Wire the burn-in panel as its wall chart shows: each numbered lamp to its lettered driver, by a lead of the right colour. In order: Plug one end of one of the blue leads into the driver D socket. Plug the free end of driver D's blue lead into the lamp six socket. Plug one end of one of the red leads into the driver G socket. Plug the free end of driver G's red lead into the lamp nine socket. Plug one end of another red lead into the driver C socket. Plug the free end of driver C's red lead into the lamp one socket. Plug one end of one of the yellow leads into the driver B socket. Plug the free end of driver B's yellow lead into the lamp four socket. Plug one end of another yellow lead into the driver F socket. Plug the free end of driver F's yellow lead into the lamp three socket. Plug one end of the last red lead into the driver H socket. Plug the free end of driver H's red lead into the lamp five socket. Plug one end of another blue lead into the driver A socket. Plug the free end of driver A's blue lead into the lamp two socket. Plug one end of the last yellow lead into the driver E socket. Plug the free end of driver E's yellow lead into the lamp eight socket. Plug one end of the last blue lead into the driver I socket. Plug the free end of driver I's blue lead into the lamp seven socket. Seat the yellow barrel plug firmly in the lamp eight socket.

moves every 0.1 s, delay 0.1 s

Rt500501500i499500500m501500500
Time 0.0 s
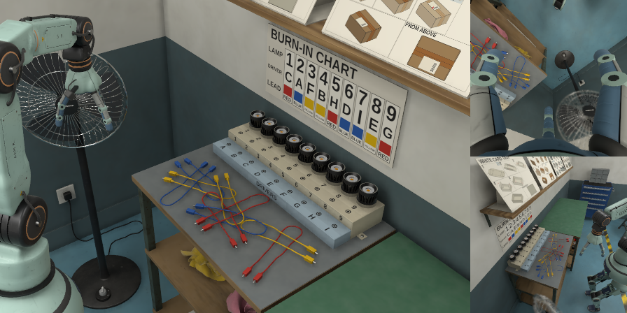C535 R398702579500600501422500563142t500418647i571541647m429541647e378624496

R504502503499502500500t500512500i490494500m510494500
R511506507498505499500
R519510513497507497500t500510499i491495499m509495499
R524512517496509497500t500507499i491495499m509495499
R529515520495511497500t500506500i490495500m510495500
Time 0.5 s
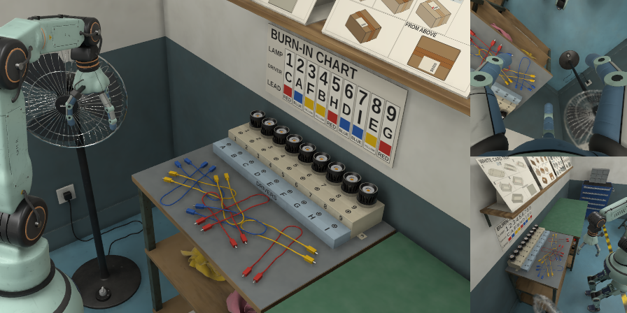C535 R405705584503600496429505570118t500432646i558533647m442533647e380625505

R534518523495511496500t500505500i490494500m510494500
R537519525496510496500t500506500i489494500m511494500
R537519526496511496500t500507500i490494500m510494500
R538519526496511496500t500508500i490494500m510494500
R537519525496510496500t500509500i490494500m510494500
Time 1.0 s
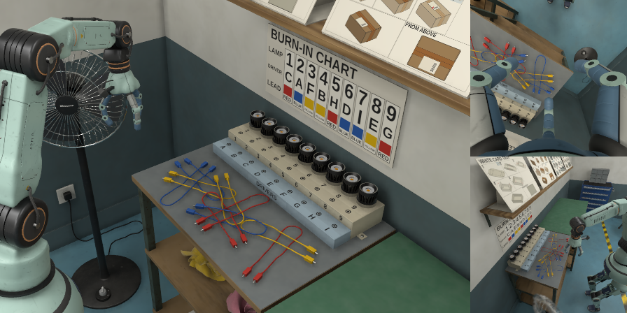C535 R425715598507599485446516582087t500443647i542525647m458525647e390634528

R534518523496511496500t500509500i490494500m510494500
R531516521496511496500t500509500i490494500m510494500
R525513517496509496500t500511500i490494500m510494500
R520510513497507497500t500512500i490494500m511494500
R513507509499505498500t500512500i490494500m511494500
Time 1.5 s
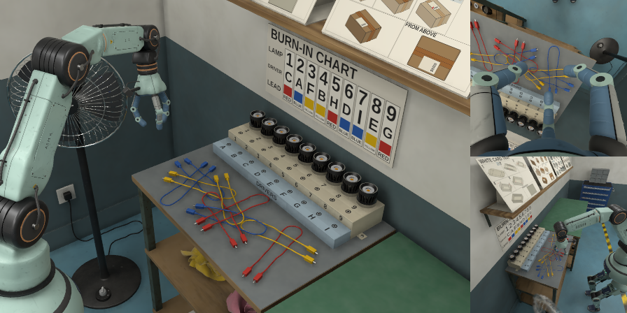C535 R441723608509597476463525589053t500459647i527516647m473516647e399647545

Rt500512500i489494500m511494500
R501500500500500499500t500512500i494496500m505497500
Rt500512500i495497500m505497500
Rt500511500i497498500
Rt500505498i490495496m510494496
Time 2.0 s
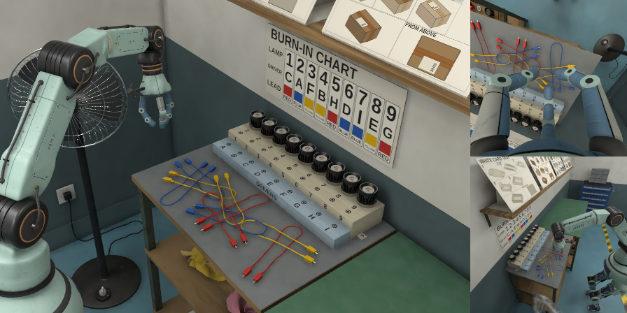C535 R442724609510597476465526590025t500478647i517510647m483510647e400648546

Rt500515493i478487487m522487487
Rt500506498i493496497m507496497 B504499496
Rt500512495i489494493m511494493 B515498486
Rt500494504i509507505m490507505 B530495472
B543493460
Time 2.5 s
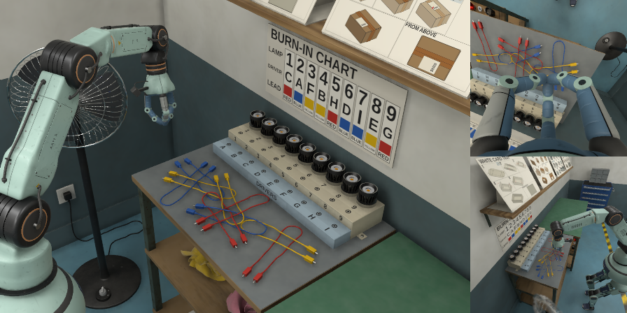C535 R451723609509597476468526591001t500489643i507503642m493503642e407648549

B551491452
Rm496503502 B555490448
B552490450
B544492458
B532495469
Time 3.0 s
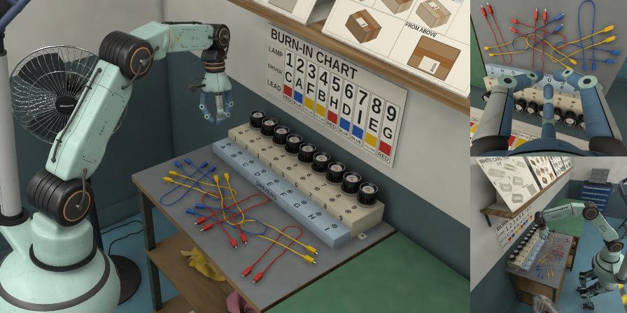C535 R494724612504597474485526595019t500482646i515508646m485509646e438648560

B518497482
hold
hold
hold
hold
